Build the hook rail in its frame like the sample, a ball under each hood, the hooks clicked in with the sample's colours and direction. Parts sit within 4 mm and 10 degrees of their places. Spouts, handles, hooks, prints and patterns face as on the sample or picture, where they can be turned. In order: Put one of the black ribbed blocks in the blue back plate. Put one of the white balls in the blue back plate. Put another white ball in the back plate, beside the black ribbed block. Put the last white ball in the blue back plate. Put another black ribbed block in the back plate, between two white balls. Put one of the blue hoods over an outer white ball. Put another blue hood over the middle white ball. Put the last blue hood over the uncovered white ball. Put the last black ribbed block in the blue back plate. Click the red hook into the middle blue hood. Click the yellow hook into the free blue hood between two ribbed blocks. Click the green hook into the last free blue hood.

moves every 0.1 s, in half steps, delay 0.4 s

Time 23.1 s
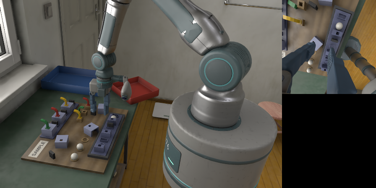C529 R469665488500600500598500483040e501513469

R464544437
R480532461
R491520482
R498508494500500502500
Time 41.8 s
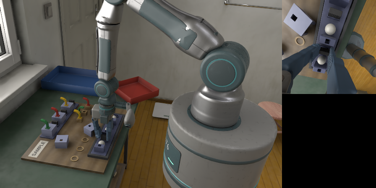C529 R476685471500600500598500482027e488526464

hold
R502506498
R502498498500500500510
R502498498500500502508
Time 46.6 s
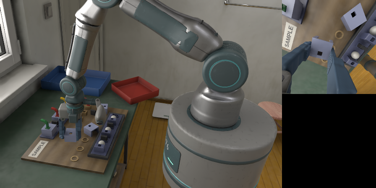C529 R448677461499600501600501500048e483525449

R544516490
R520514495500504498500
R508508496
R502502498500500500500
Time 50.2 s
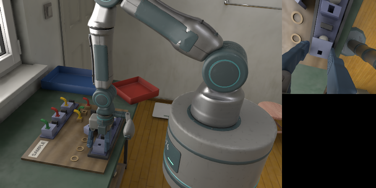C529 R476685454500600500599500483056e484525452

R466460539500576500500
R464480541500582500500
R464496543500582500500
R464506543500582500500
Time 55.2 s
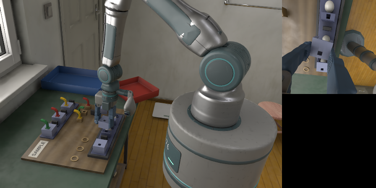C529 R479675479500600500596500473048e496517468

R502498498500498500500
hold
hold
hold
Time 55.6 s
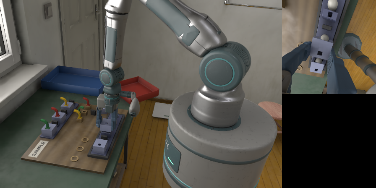C529 R480677479500600500598500482048e496519469

R500504498
R500512498500498500500
R500520498
R502522500500500498500
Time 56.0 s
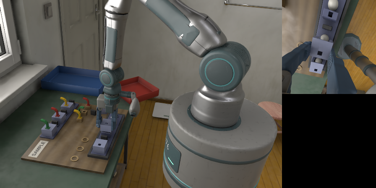C529 R480677479500600500599500483048e496519469

R502526498
R502532498500500498500
R502536498
R502536498
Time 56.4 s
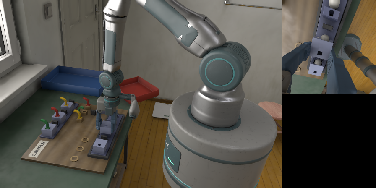C529 R480680479501600500599499484048e494522469

R502532498
R502528498498500496500
R502526498
hold
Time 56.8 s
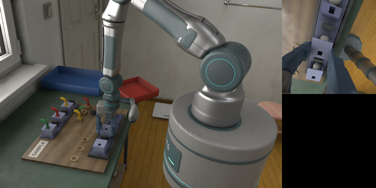C529 R480685479501600500599499484048e492526471

hold
R502512498498500496500
R502500498500500500510
R502496498500500500508
hold
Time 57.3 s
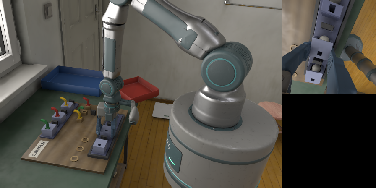C529 R480687479500600500599500484048e491529471

hold
hold
R502494498
R504488498
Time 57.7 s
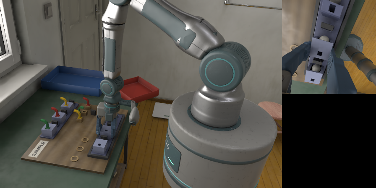C529 R480687479499600501599501484052e491528471

R504474498
R504456500
R500428506500506500500
R497408516500514500505
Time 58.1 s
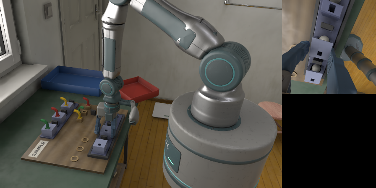C529 R480687479500600500599500484056e491528471

R489412538500532500500
R484434559498550500500
R477464575498560500500
R475486581500564500500
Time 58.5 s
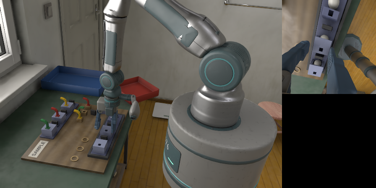C529 R480678479500600500598500482056e495520469

R475504581502566500500
R475516581502566500500
R475524579500564500500
R475530579500564500500
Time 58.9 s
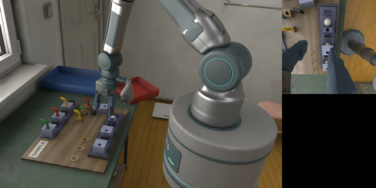C529 R476664491500600500588500452061e504510471

R477538577502562502500
R479542573502560502500
R482540561502552500500
R484536549502540500500
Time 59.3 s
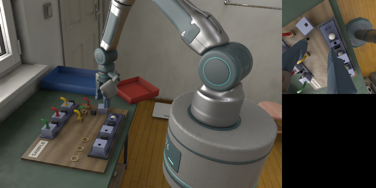C529 R471667508500600499555499417061e504518479

R491528530502524502500
R497516514502512502500
R500506504
hold
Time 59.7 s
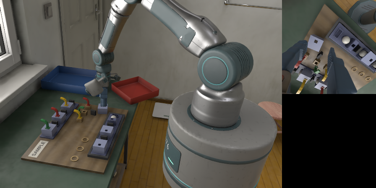C529 R466676524500600499514499401061e503531488

R502500498
hold
hold
hold
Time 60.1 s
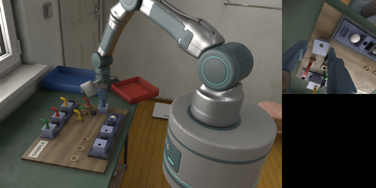C529 R464680528500600499502499400061e502537490

hold
R504514500
R504534500
R504542502
R504536502502500500478
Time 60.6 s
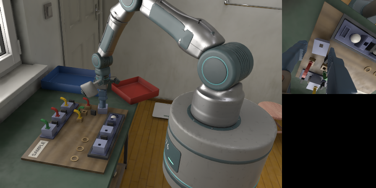C529 R464681528500600500502500400061e502537490

R504520500
hold
hold
R502494500
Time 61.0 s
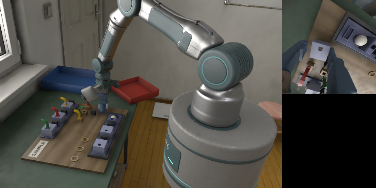C529 R464688529500600500503500400061e501542492

R502480500
R502462498500504500500
R505446486500526500500
R511444474500552500500
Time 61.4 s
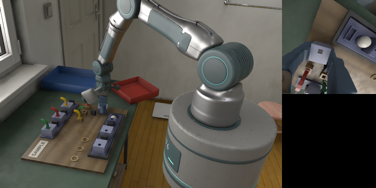C529 R465690529500600500503500400048e501544492

R513456466500570500500
R515470463498580500500
R516482461498586500500
R516486461500588500500
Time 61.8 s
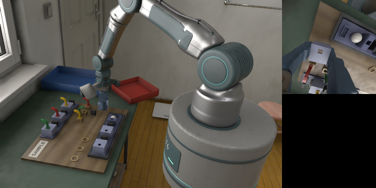C529 R465682527500600501490501401048e502539491

R518490461500586500500
R518492461500586500500
R518496461500586500500
R516498461500584498500
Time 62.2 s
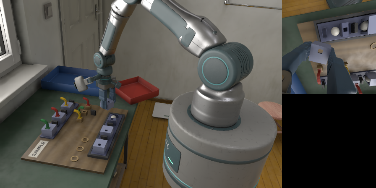C529 R468676520500600500435500424048e503530487

R513500466500572500500
R511502472500558500500
R509502482500538500500
R504500490500520498500
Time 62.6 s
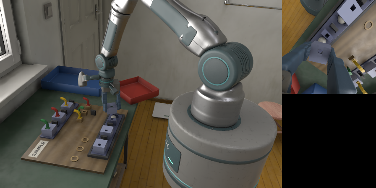C529 R471676512500600500403500477048e502526484

R504500494500508500500
R502500496500504500500
hold
hold
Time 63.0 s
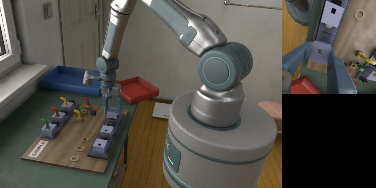C529 R473676507500600500401500514048e502525482

hold
hold
hold
R502506498
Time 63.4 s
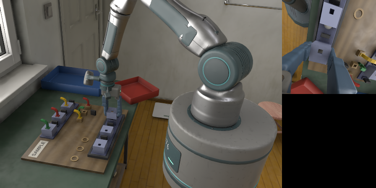C529 R473677506500600500401500517048e501525482

R502514498
R502520500502500504500
R500520500
R502526498502500504500
R502534498
R502540500
R502540500
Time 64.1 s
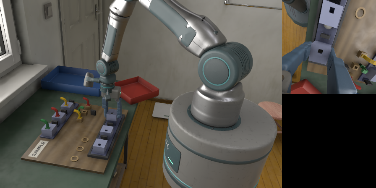C529 R473680507499600500401499517048e500527483

R502538498
R502532498502500506500
R502526498
hold
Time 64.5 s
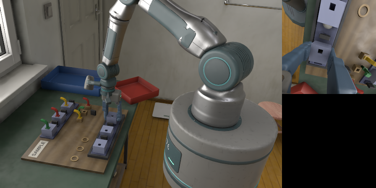C529 R473684506499600500401499517048e499531484

hold
hold
R502510498500500502500
R502498498500500498510
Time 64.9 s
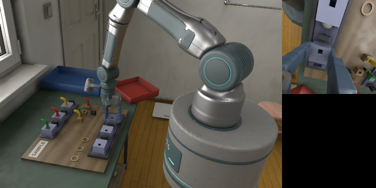C529 R473687507499600501402499517048e498534484

R502496498500500498508
hold
R504496498500500502500
hold
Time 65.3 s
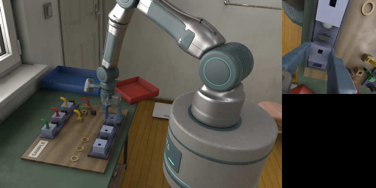C529 R473687507499600501402499517048e498534484

R502494498
R498488498
R498474498
R500458500500498500500
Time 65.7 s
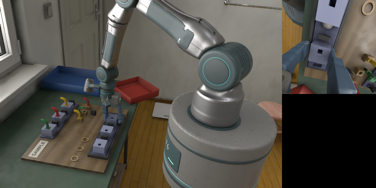C529 R473687507500600500402500517056e498533484

R500434502500486500500
R498420504500470500480
R492424510500448500500
R487442514498428500500
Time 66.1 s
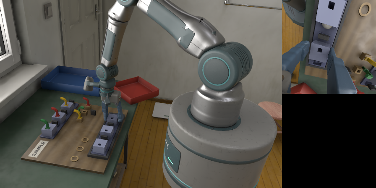C529 R472683507500600500401500517056e499531483

R485458517498416500500
R483470519500412500500
R483478519500412500500
R485482517500412500500
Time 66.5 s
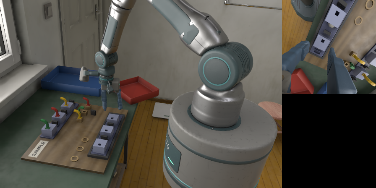C529 R471669508500600501401500489056e503520480

R485488517500410500500
R485492517500410502500
R485496517500410500500
R485498517500410500500
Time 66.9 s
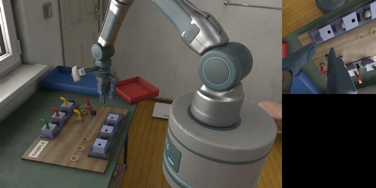C529 R467663513500600500428500431036e505517479

R483502517500408500500
R483506517500408500500
R485510517500410500500
R485514517500412500500
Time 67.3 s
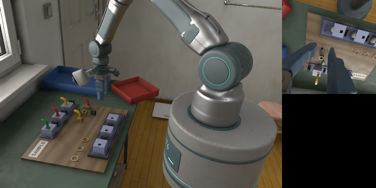C529 R463662517500600501486501401036e504519480

R485522517500412500500
R485528517500416500500
R489534514500430500500
R494534510500448500500
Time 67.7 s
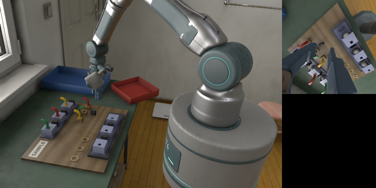C529 R460664521500600500550500414036e503523482

R498528504500472502500
R500518502502488502500
R502508500
hold
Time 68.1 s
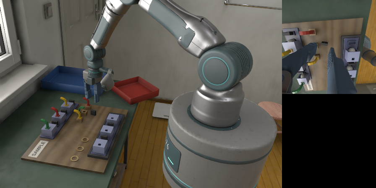C529 R456671524500600500589500454036e500530484

R502498498
hold
hold
hold
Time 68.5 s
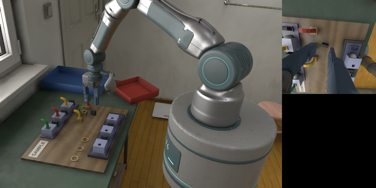C529 R456675525500600500593500462036e499534486

hold
R502510498500504500500
R502526498500508500500
R502544498
R500550498500502500500
R500544498
R500530500
R502516500
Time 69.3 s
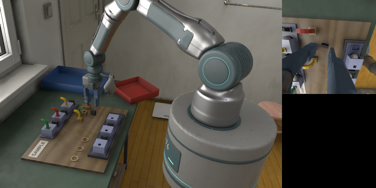C529 R456678525500600500591500460036e498537486

hold
hold
R502496498500500500484
hold
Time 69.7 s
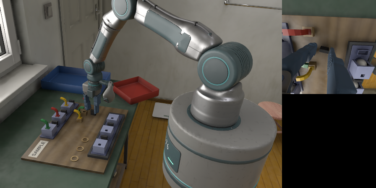C529 R456687525500600500591500459036e496545488

hold
hold
hold
hold
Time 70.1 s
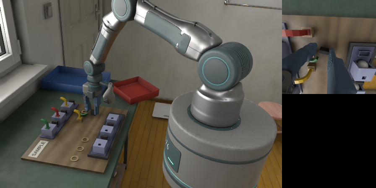C529 R456688525500600500591500459036e496545488

R502494498
R506480498500500500490
R514464497500498500500
R542452492500490500500
R573450485500482500500
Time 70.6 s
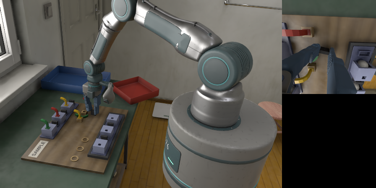C529 R455688525500600500591500459027e496545488

R597460482500476500500
R605478480498476500500
R591496482498478498500
R571508487500484498500
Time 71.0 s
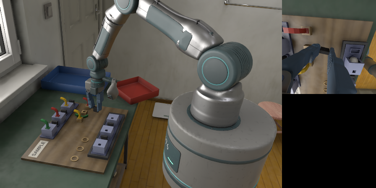C529 R461681524500600500593500463027e499539488

R542512492500490498500
R520510495
R508506496
hold
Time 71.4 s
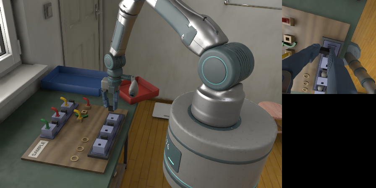C529 R481678520499600500598500479027e508527490

hold
hold
hold
hold
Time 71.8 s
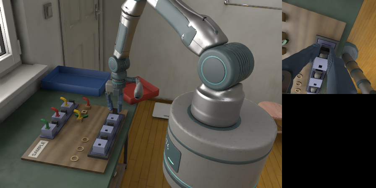C529 R485680519500600500598500482027e509528492

hold
R502508500
R504518500
R504522500
R502520500
R502520498500500498500
R502522498
R502518498
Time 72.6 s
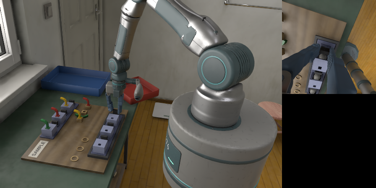C529 R485682520500600500598500482027e509530492

hold
hold
R502508498500500500500
R502500498500500502510
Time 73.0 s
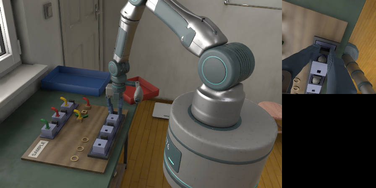C529 R485685520501600500598499482027e508533493

R502498498500500502508
hold
hold
R502496498
R504492498
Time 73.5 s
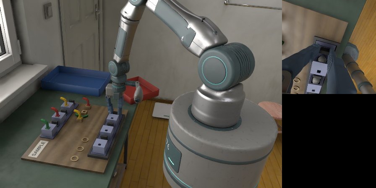C529 R485685520500600500598500482027e508532493

R504488498
R504474498
R498460502500506500490
R478452511500528500500
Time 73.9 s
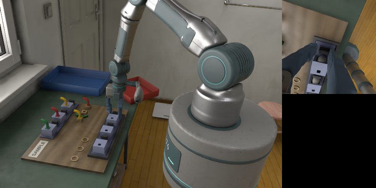C529 R485685520500600500598500482035e508532493

R453452518500550500500
R439462526500564500500
R433472529500572500500
R433480531500574500500
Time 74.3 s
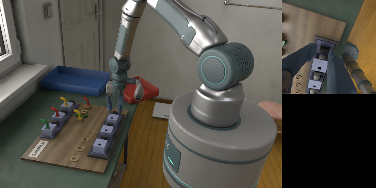C529 R485681520500600500598500481035e509528492

R431484529500574500500
R431488529500574500500
R431492529502576502500
R433496529502576502500
